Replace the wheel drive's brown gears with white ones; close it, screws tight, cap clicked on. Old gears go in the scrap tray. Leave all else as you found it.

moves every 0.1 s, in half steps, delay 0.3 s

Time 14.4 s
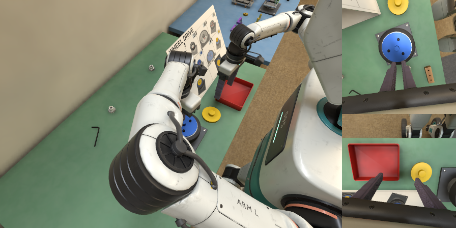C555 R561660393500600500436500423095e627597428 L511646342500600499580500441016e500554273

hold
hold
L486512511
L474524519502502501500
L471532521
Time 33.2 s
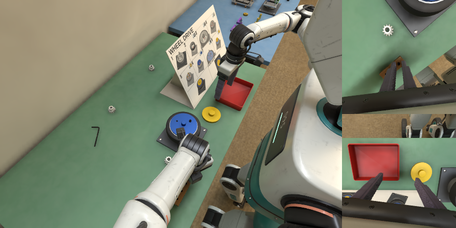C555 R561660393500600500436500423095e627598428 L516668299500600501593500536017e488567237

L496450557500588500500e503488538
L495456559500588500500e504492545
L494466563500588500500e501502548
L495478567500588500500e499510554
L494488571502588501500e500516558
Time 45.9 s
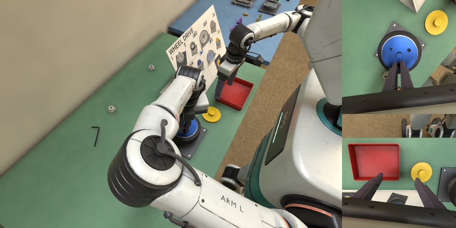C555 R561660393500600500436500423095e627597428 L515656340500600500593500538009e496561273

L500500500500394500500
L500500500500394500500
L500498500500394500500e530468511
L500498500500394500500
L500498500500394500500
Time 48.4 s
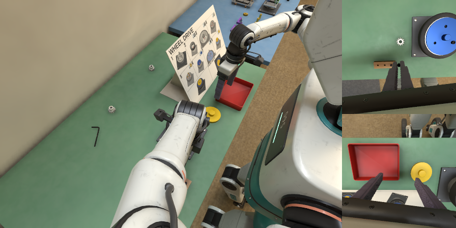C555 R561660393500600500436500423095e627598428 L513656305500600500557500582009e495554239

L498542464498548499500e485554466
L499528481498524499500e494528486
hold
hold
L500498500500500500500
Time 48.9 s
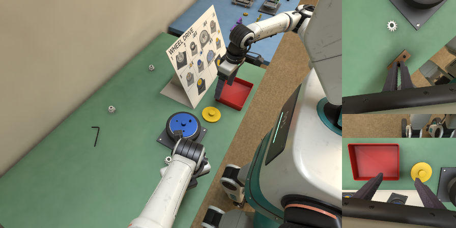C555 R561660393500600500436500423095e627598428 L513668291500600500595500531009e490569226

L500500500
L500502500
L500510500
L500518500e491522502
L500520500e490528499
L498518499e492526498
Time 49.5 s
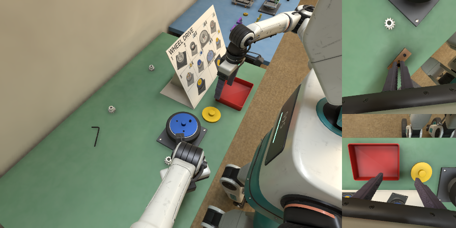C555 R561660393500600500436500423095e627598428 L513669290500600500595500530009e490570227

L500516500e495516503
L500516500
L499514502
L500514500
hold
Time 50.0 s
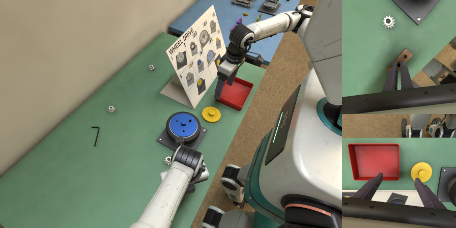C555 R561660393500600500436500423095e627597428 L513674290500600500595500530009e488575227

L500502500
hold
hold
hold
L500500500500500500510
L500500500500500500508
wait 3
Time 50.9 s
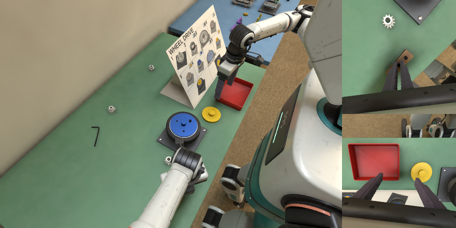C555 R561660393500600500436500423095e627597428 L513676290500600500595500530009e487576228

hold
L500498500
L500486500
L501472502500504500500
L502456515500526500500
L504444530500550500500
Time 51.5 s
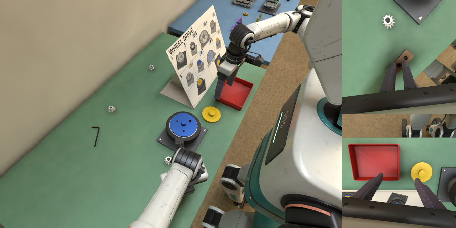C555 R561660393500600500436500423095e627597428 L513676290500600500595500530017e487576227

L506444545500570500500
L507454554500586500500e500474550
L507458560500592500500
L507458562500592500500
L508460565500592500500
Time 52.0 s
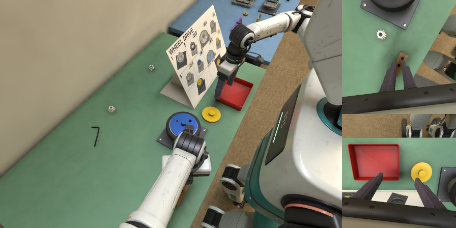C555 R561660393500600500436500423095e627597428 L514662298500600500599500487017e488569234

L508466567500594500500e501494561
L509474569500594500500e502498563
L511482570500592500500e502508565
L508492571500592500500e503516568
L507498575502592501500e505520568
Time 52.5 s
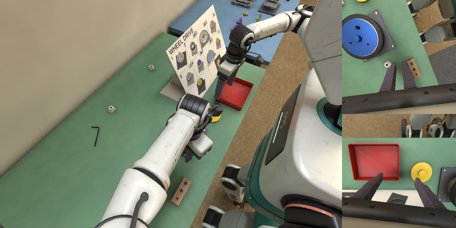C555 R561660393500600500436500423095e627598428 L516652316500600500551500414017e488567251

L509500576502592501500e508522567
L510502574500594500500e511524568
L510504574500594500500e516522565
L509506569502590501500e518522559
L506512558502576501500e515524548
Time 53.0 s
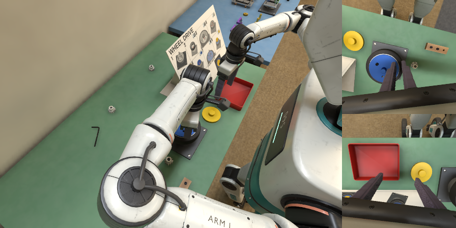C555 R561660393500600500436500423095e627598428 L519650337500600500465500406017e490572271

L506520545502556501500e512522537
L503526526502530501500
L500528506502510501494
L500520500
L500512500
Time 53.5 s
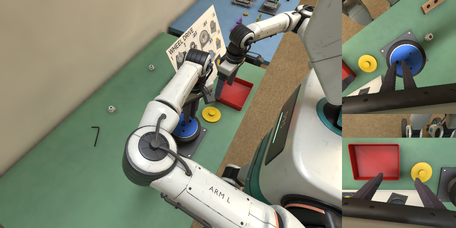C555 R561660393500600500436500423095e627598428 L521654353500600500413500450017e494579283

hold
hold
hold
hold
hold
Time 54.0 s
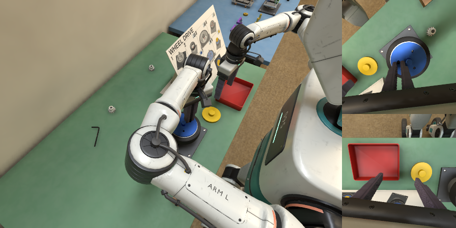C555 R561660393500600500436500423095e627598428 L521657353500600500412500452011e494580283

L513500506
L526500510
L535500495
L538500478
L514500473
L482498482
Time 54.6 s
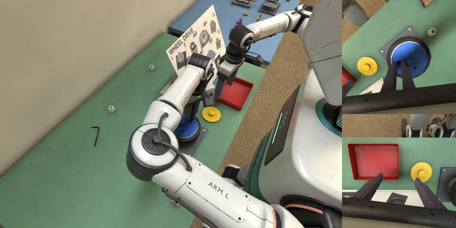C555 R560660393500600500436500423095e627598428 L522658352497600500413498451014e495579284

L467500505
L466500523
L488502528
L513502518
L531500494
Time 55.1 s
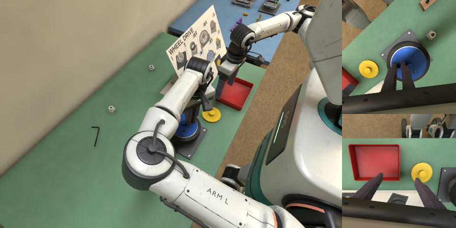C555 R561660393500600500436500423095e628598428 L521657351502600500412502453013e493581281

L532500476
L510500472
L482500482
L467500507
L466500523
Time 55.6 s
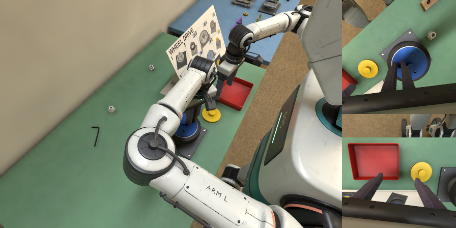C555 R561660393500600500436500423095e627598428 L523657349499600500412499452011e493580281

L488500528
L516502517e517488526
L531502494e509486511
L532500476
L510500474
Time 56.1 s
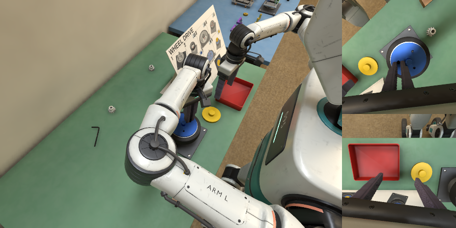C555 R561660393500600500436500423095e627598428 L521657353500600500413500451012e494580284

L482500482
L467500505
L466500523
L488500526
L516500517
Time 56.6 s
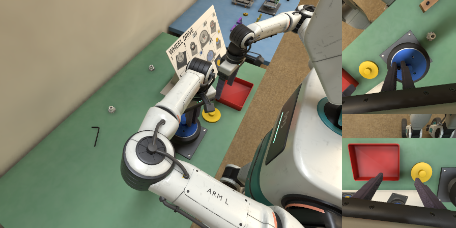C555 R561660393500600500436500423095e628597428 L522657350501600501412502453013e493580280

L531500494
L533500474
L510500472
L483500480
L467500505
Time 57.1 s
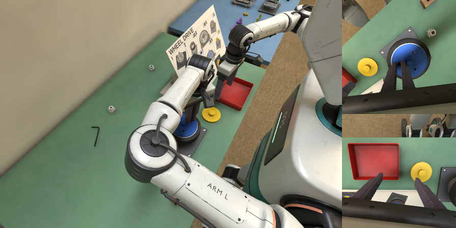C555 R560660393500600500436500423095e627598428 L522657351498600500413498451012e494579283

L466500525
L488500528
L516502515
L531500492
L533500474
